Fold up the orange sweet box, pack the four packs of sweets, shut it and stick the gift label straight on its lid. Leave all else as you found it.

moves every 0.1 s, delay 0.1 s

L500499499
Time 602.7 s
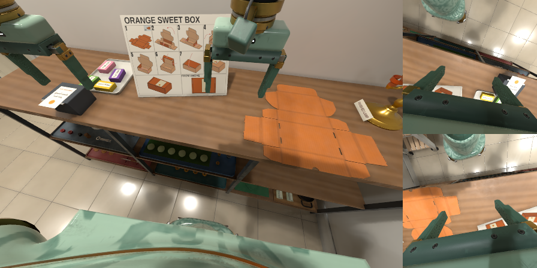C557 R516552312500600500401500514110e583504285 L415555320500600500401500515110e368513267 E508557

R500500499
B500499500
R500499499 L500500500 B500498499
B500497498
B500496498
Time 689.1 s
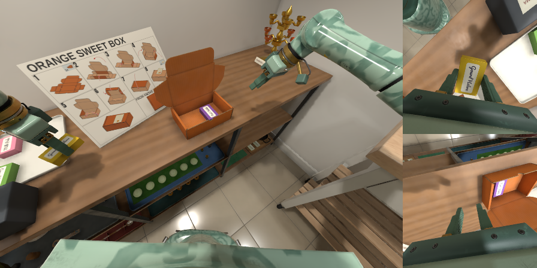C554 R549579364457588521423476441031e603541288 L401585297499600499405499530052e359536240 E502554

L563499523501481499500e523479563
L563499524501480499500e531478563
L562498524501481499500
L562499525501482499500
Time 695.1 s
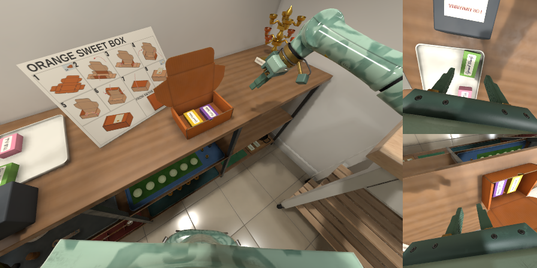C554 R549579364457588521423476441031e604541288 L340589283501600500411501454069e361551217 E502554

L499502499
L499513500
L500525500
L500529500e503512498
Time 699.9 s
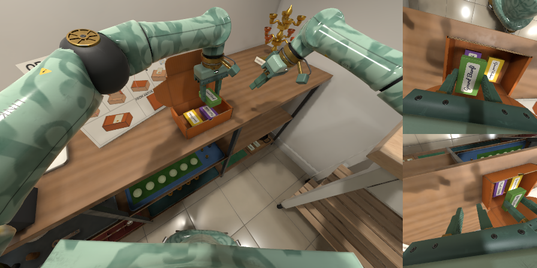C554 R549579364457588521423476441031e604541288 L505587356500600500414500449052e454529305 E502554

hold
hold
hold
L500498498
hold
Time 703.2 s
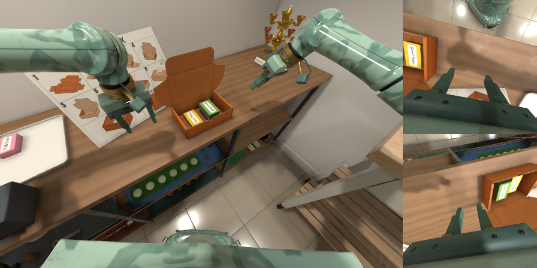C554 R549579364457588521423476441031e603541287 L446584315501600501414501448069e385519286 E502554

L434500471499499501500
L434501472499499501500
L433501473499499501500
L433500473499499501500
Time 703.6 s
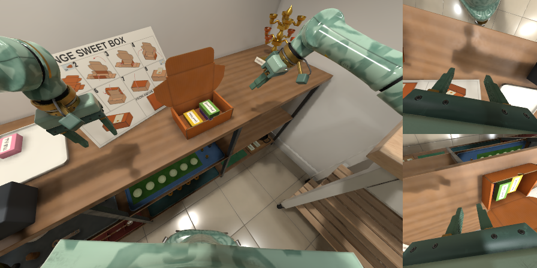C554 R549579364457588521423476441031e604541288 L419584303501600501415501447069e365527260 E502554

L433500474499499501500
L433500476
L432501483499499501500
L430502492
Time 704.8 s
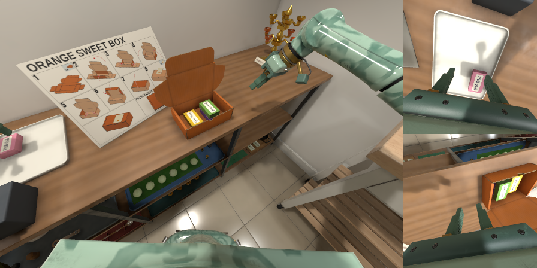C554 R549579364457588521423477441031e604541288 L335587307502600500417501444069e359537238 E502554

L458502516e511486541
L476500509e507492525
hold
hold
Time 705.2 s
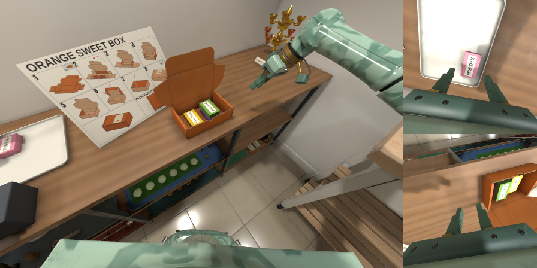C554 R549579364457588521423476441031e604541287 L321588312501600500417501444069e362531254 E502554

hold
hold
hold
L499500500
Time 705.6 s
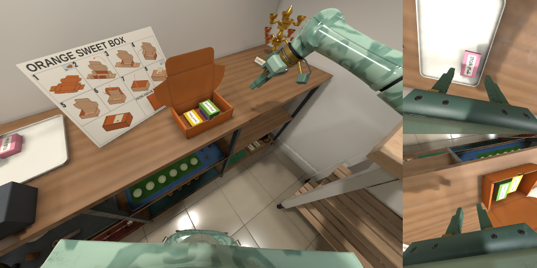C554 R549579364457588521423476441031e604541287 L321588312500600500417500444069e362531254 E502554

hold
hold
hold
L499513499
L498526499
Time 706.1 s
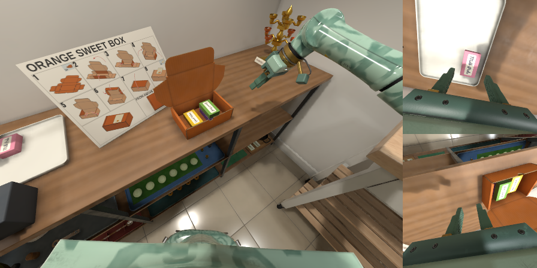C554 R549579364457588521423476441031e604541288 L320588313500600500417500444069e362531254 E502554

L498530499
L499528499
L500524499
L500521500
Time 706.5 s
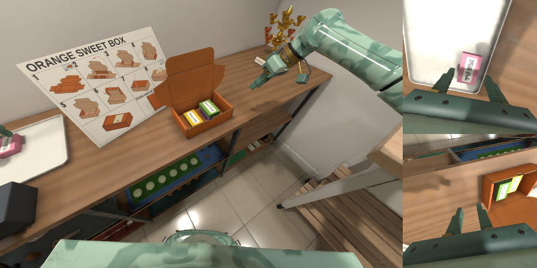C554 R549579364457588521423476441031e604541288 L320600312500600500417500444069e363534255 E502554

L500516500
L500511499
L500505499
L500501500500500500478
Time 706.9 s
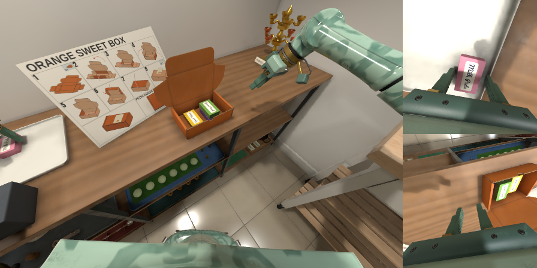C554 R549579364457588521423476441031e604541287 L320608312500600500417500444069e363536257 E502554

hold
hold
hold
L501496499
L501475499
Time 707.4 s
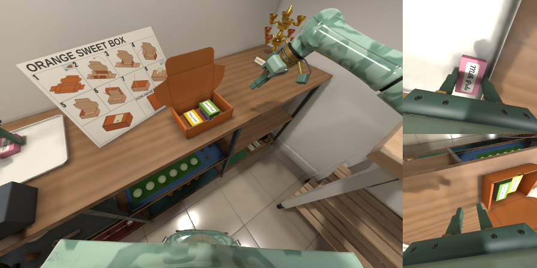C554 R549579364457588521423476441031e604541288 L320608312500600500417500444052e363537257 E502554

L502453498
L512445494
L525450489
L541467483
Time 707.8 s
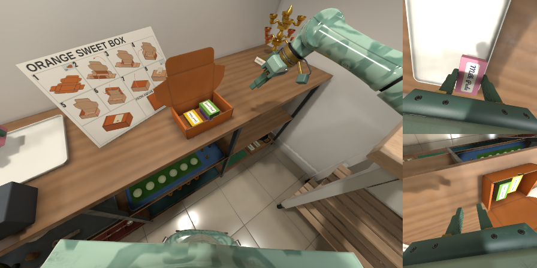C554 R549579364457588521423476441031e604541288 L322593312500600500417500444052e361533251 E502554

L554484478499501499500
L563495475
L565500474
L566501474499501499500
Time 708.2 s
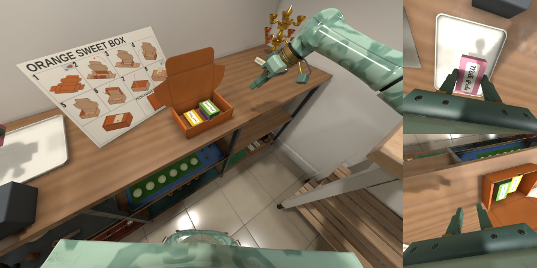C554 R549579364457588521423476441031e604541288 L343584304499600501417500444052e358539234 E502554

L566501475
L568501479e501504488
L570501485e500500501
L571501497499501499500e499492520
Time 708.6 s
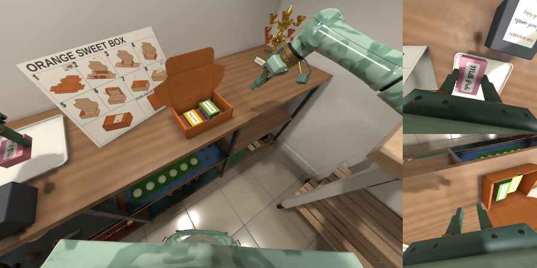C554 R549579364457588521423476441031e604541288 L371584294499600501417499445052e359543224 E502554

L570501508
L569500518499501499500
L568499523
L567499524500501499500e516471566
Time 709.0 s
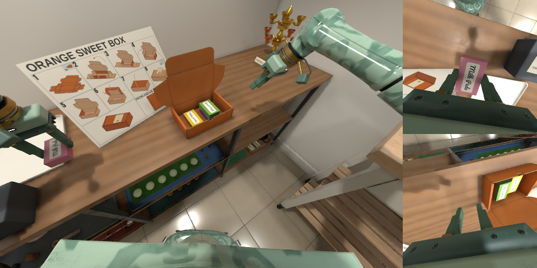C554 R549579364457588521423476441031e604541288 L400584296498600500416499446052e359536239 E502554

L568499524e525471566
L568499525501502499500e534474566
L567500526e540479562
L565500529
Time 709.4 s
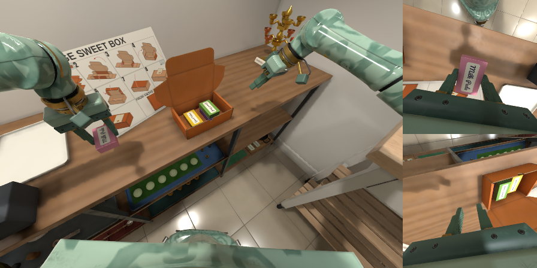C554 R549579364457588521423477441031e603541288 L428585307498600499415498447052e369525268 E502554

L564501531
L563501535500501498500
L560502538
L559502541501501499500
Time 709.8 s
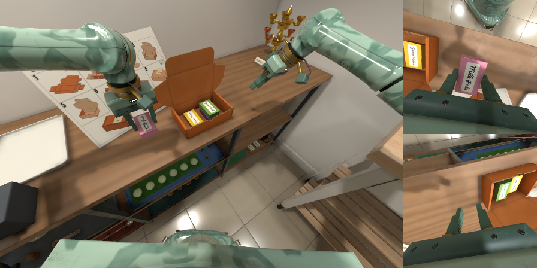C554 R549579364457588521423476441031e603541288 L455585321499600499415498448052e391519291 E502554

L558503542
L557503543
L554503541
L536501527
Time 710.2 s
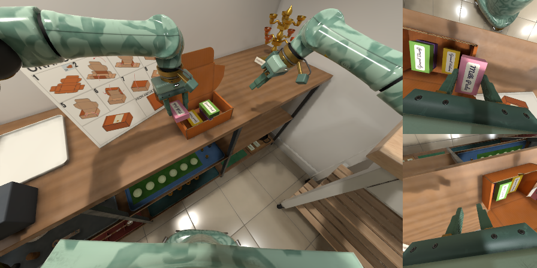C554 R549579364457588521423477441031e603541288 L478587339499600499414498449052e418521304 E502554

L514500510502501499500
hold
hold
L501512500
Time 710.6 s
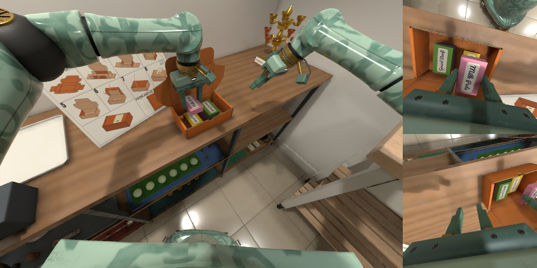C554 R549579364457588521423476441031e604541288 L488587346500600500414500449052e429523306 E502554

L501526500
L500532500
L499529500
L500521499
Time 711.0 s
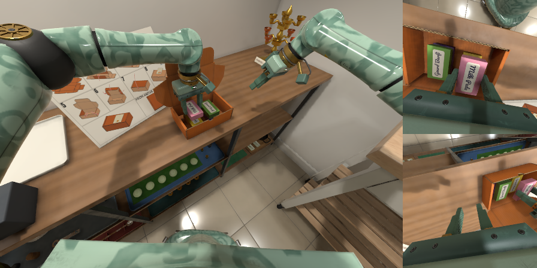C554 R549579364457588521423476441031e603541287 L488596346500600500414500449052e429529307 E502554

L500512499
L500505499
L500501499500500500514
hold
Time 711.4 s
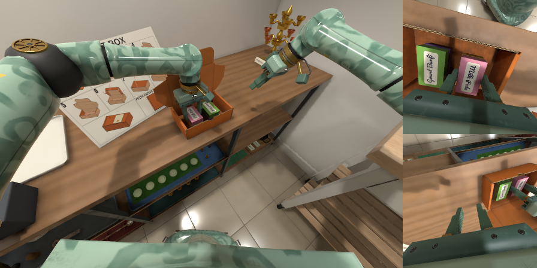C554 R549579364457588521423476441031e603541288 L488603346500600501414500449052e429532307 E502554

hold
hold
L500496499
L500482499
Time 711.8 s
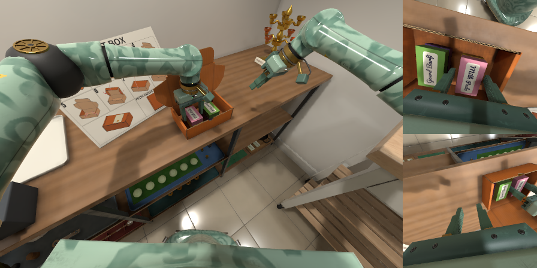C554 R549579364457588521423476441031e603541288 L488603346500600500414500449066e429533307 E502554

L500466499
L500458499
L500459499
L500475500
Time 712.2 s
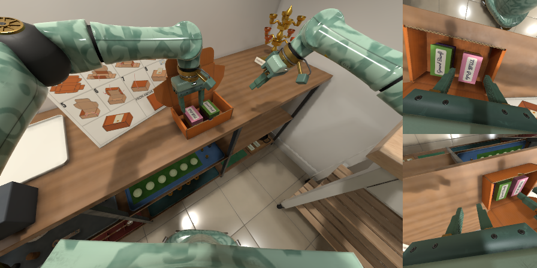C554 R549579364457588521423476441031e603541288 L488589346500600500414500449066e429526306 E502554

L500491500
hold
hold
R500498499 L500499499
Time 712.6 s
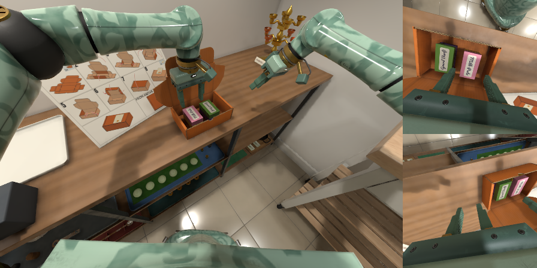C554 R549579364457588521423476441031e603541287 L488585346500600500414500449066e429522306 E502554

R500495499 L500496499
R500490499e498494498 L500490499e501493497
R500484499501500500500e495489497 L500484498e502487495
R500479498e493484496 L500479498e503482493
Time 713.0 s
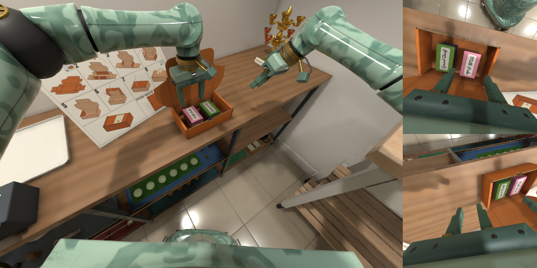C554 R549578365457588521423477441031e603542288 L488584347500600500414500449066e429523306 E502554

R499476498e492482497 L500477498e504480492
R499472499e492480498 L500473499e504478492
R500475500e493481498 L499475500501500500500e503480493
R500479499e493483497 L499479500e503483494
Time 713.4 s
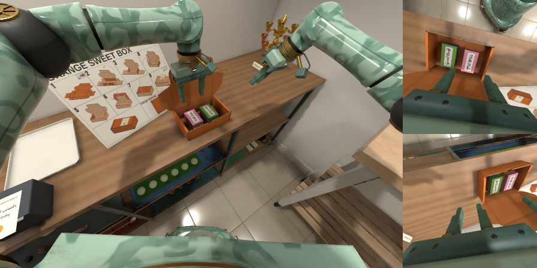C554 R549576369457587522423477440031e600543291 L488582351500600500414500449066e431523307 E502554

R500481499e493482497 L500481499e504484494
R500479500e493481497 L500479499e505482494
R500480499e493482497 L500479499e505483494
R500480499e493481497 L500480500e505483494
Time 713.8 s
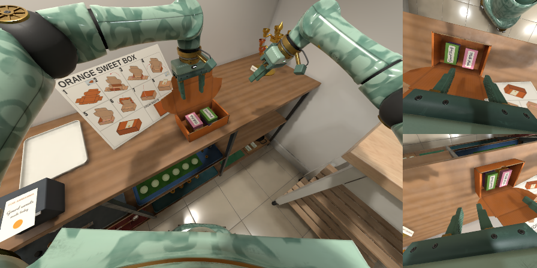C554 R549576373456587522423477440031e597544294 L488582355500600501414500449066e433524309 E502554

R500479500e493480497 L500480500e505482494
R499481500e493481498 L500481499e505483495
R500482499e493483498 L500482499e504485495
R500480499e493481497 L500480500e504484495
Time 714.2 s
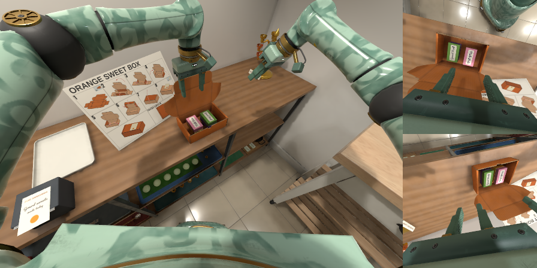C554 R549576376457587522423477440031e594544296 L488583358500600501414500449066e435525310 E502554

R500478500e492479498 L500478499e505482495
R500479499e492480498 L500479499e505483495
R500479499e492480498 L500479500e505483495
R500479500e492478498 L500479500499500500500e505482495
